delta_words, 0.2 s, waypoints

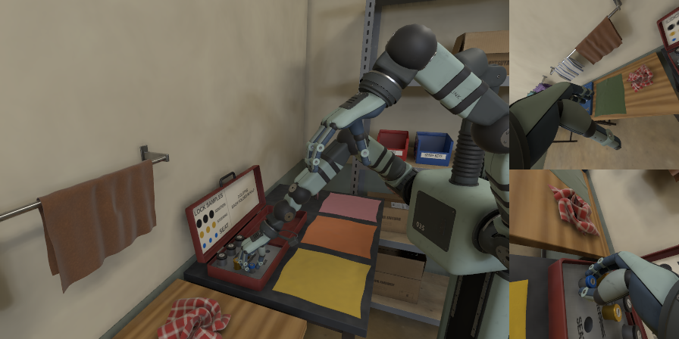R -19 568 789, -8 100 3, -95 -7 -31, 20, tips 13 21 104, 20 53 106, 5 53 105, -8 36 47. L 140 145 487, 0 100 0, 99 0 16, 81, tips 13 10 103, 18 -89 104, 3 -89 105, -11 -90 102. Base. Camera 616, -1 30 95, 100 2 0

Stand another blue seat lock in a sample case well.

R open 14t500495500i500509500m500509500r500498505 L right 0 tipaway 0 B500500500
